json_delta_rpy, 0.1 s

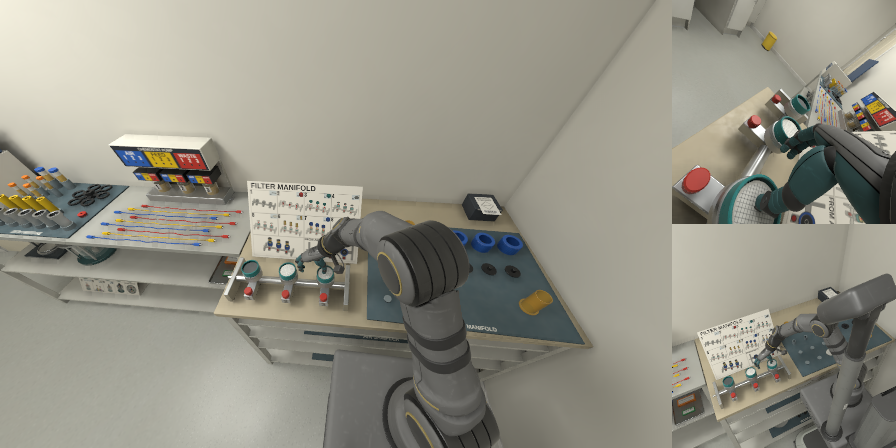R 398 285 922, 0 -3 -100, 5 100 -3, 58, tips 13 4 105, 18 75 105, 3 76 105. Base. Camera 18 168 1550, 68 8 -73, 11 -99 0

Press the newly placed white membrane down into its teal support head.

{"arm": {"position": {"x": -0.2, "y": -10.9, "z": 8.3}, "rotation": {"roll": 0.1, "pitch": 0.1, "yaw": -0.7}}}
